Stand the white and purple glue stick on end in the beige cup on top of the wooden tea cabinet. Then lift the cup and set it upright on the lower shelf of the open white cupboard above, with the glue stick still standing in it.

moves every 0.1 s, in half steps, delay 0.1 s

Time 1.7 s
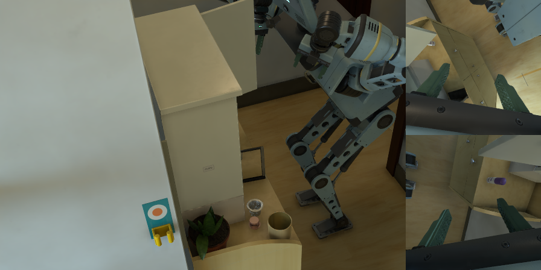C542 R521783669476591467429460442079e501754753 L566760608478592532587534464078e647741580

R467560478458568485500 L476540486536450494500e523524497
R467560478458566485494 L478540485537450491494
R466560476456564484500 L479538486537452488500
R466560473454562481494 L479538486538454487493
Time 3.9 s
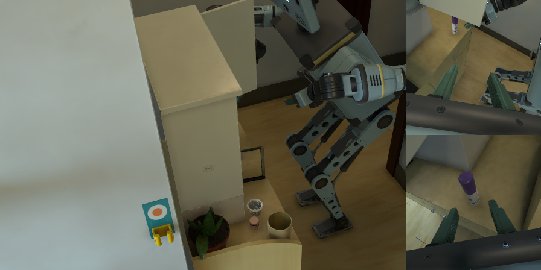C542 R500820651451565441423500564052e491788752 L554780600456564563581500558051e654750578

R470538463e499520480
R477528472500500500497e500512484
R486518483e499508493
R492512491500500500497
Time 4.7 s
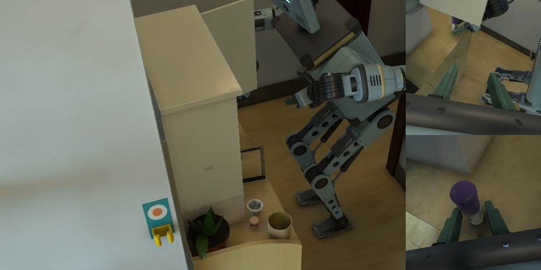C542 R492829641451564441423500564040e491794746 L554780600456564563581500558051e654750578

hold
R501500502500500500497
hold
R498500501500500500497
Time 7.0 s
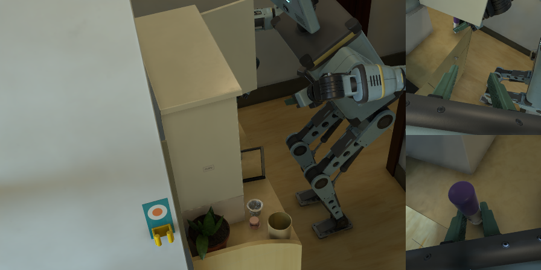C542 R496826643455564438419500559024e491791751 L554780600456564563581499558051e654750578

R604470534500450500500e502474550
R622470525500444500500e502478534 L500500500
R633474509500442497500e502480509
R630474483500444497500e502478473
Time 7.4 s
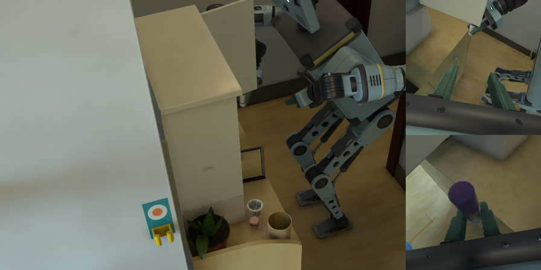C542 R515820649476564427405499531024e491788757 L554780600456564563581499558051e654750578

R623476458502450499500e501478438
R606476431500460500500e506480408
R585476411500474500500e515478391
R556474394500492500500e525478380
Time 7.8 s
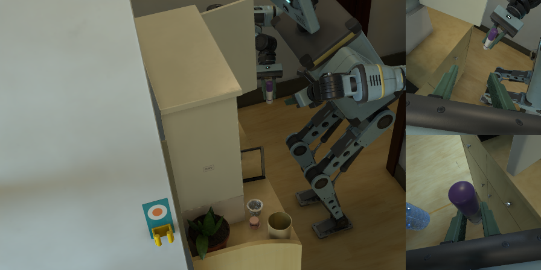C542 R541815642503564424400500496024e492783746 L554780600456564563581499558051e654750578

R526476385500506500497e534480388
R501478392497518500497e539480402
R486482406497524500497
R482486433498522501497
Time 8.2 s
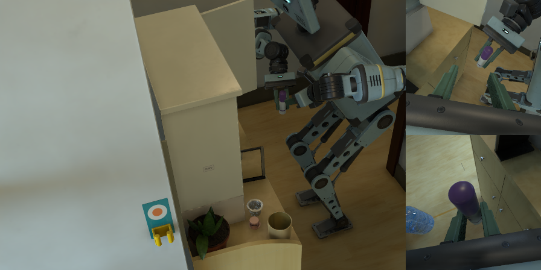C542 R549810619503565424400500497024e499778722 L554780600456564563581499558051e654750578

R483492457500514500497
R488494479498508501500
hold
hold
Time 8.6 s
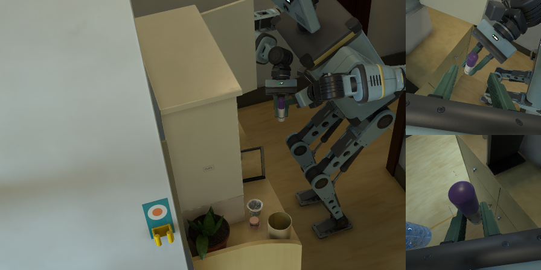C542 R546808608494564424400500508024e504777713 L554780600456564563581499558051e654750578

hold
L494506505
L490512513498500501497
L482522525
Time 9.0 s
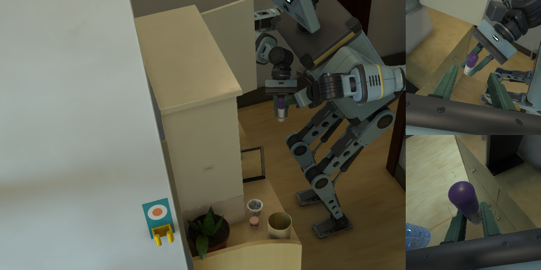C542 R546808608494564423400499508024e504777713 L553781601456564563581500558051e654750578

L473532534500500500497
L468538541
L470538539500500500497
L475532533e474492490
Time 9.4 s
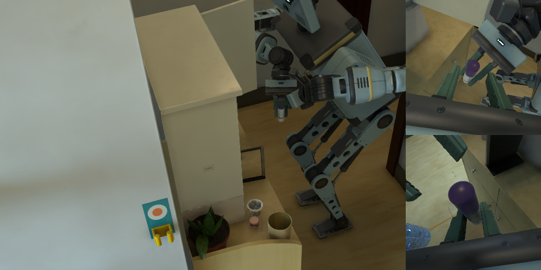C542 R546808608494564423400499508024e504777713 L547788608456564562582500558042e649749575

L483524524498500501497e479492493
R500500500 L490514516e486496496
L495508509501500502496e492500496
hold
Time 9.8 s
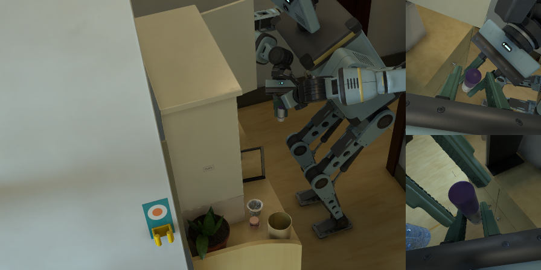C542 R546808608494564423400499508024e504777713 L544793613456565562582501558035e644748573

hold
L500500500
L500500500500500500497
hold
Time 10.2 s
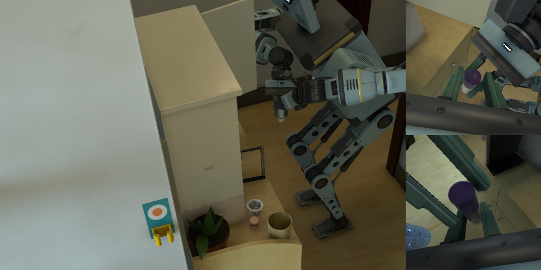C542 R546808608494564423400499508024e504777713 L544793613455564562582501558032e644748573

L499500498500500500497
hold
L500500500500500500497
hold
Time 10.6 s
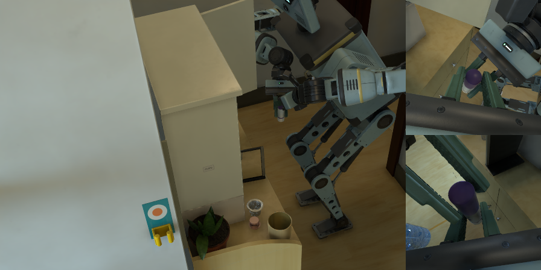C542 R546808608494564423400500508024e504777713 L544793613455564562582501558026e644748572

L500500500500500500497
hold
L500500500500500500497
hold
L500500500500500500497
L500500500500500500497
L500500500500500500497
L500500500500500500497
L500500500500500500497
R500500500500500500520 L500500500500500500497
L500500500500500500497
L500500500500500500497
L500500500500500500497
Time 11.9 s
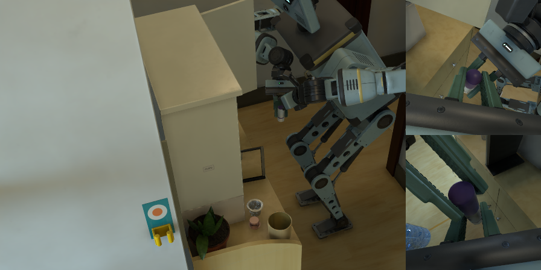C542 R546808608494564423400499508024e504777713 L544793613455564562582501558024e644748572

L500500500500500500497
L500500500500500500497
L500500500500500500497
L500500500500500500497
R501500504 L503498495500498500497
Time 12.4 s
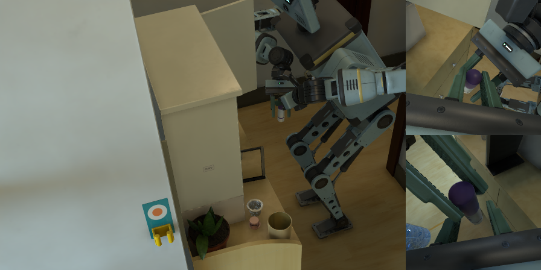C542 R546808608494564423400499508044e504777713 L544793613455564562582501558024e644748572

R501500514 L510494487500496500497
R504502530500498500504 L516490469500488500497
R507504551502494499500 L520488448500478500497
R509510569502486499504 L515486429499464498497
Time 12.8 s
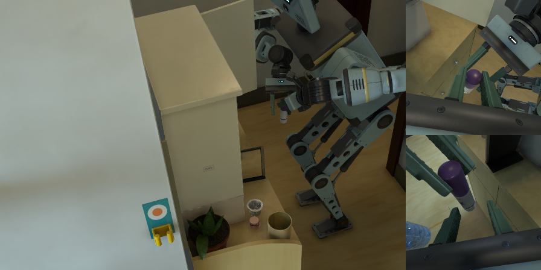C542 R547808615495564424400500506048e501777718 L547791606450564558576501565024e651748577

R512516585502480499500e466512576 L504488415499450498497e544496542
R508520591500476497500e468514585 L491492405499440498497e538504531
R502522583502478499500e471518585 L483494398500432500497e524500527
R497520567502484499500e479518570 L477496395500428500497e513484528
